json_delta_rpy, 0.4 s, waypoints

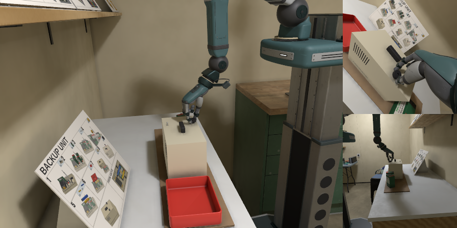R 484 31 186, 1 -3 -100, 100 7 0, 3, tips 4 35 125, 26 62 126, 6 43 70. Camera 785 1007 587, -20 -92 -35, -97 23 -5

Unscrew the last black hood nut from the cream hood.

{"arm": {"position": {"x": 0.0, "y": 0.5, "z": -0.8}, "rotation": {"roll": -0.2, "pitch": -0.1, "yaw": 0.9}, "grip": 0.05, "thumb": {"thumb_x": -6.4, "thumb_y": -2.1, "thumb_z": -0.7}, "index": {"index_x": 4.1, "index_y": 2.3, "index_z": -0.4}, "middle": {"middle_x": -0.1, "middle_y": 0.1, "middle_z": -0.8}}}
